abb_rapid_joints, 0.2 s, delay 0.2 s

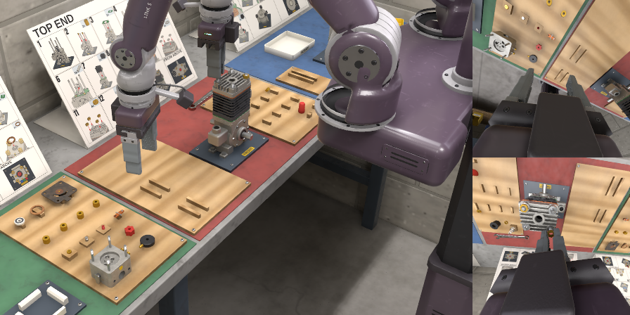R joints -28 37 27 76 0 40 -169, 465 26 1075, 0 0 -100, -29 96 0, 12. L joints 20 35 26 97 0 22 1, 422 318 1034, 0 0 -100, 34 -94 0, 68. Torso joints 897. Base. Camera -291 1036 1771, 46 -66 -59, -82 -58 2
T_ROB_R: MoveAbsJ [-27.9,37.3,27.0,75.7,-0.1,39.8,-169.1], vmax, fine, tool0;
T_ROB_R: g_MoveTo 12.1;
T_ROB_L: MoveAbsJ [19.5,35.0,26.2,96.7,0.0,21.8,0.7], vmax, fine, tool0;
T_ROB_L: g_MoveTo 67.9;
Set_torso [897.3];
Set_base [0.0,0.0,0.0];

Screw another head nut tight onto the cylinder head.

T_ROB_R: MoveAbsJ [-27.9,38.2,27.1,75.2,-0.1,39.0,-169.0], vmax, fine, tool0;
T_ROB_R: g_MoveTo 0.0;
T_ROB_L: MoveAbsJ [19.6,35.0,26.2,96.6,0.0,21.9,0.6], vmax, fine, tool0;
Set_base [-0.1,0.1,0.0];
